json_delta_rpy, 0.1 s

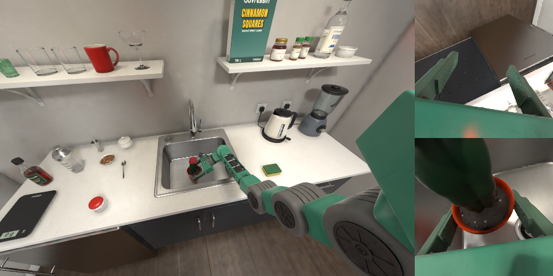R 517 -532 865, 66 49 -57, 60 -80 0, 87. L 449 162 991, 41 -15 -90, 91 6 41, 90. Base. Head -68 42. Camera 231 -77 1647, 28 -69 -67, -93 -38 0

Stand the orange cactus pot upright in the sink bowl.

{"right": {"grip": 0.81}, "left": {"position": {"x": 0.3, "y": -0.1, "z": -1.3}}}
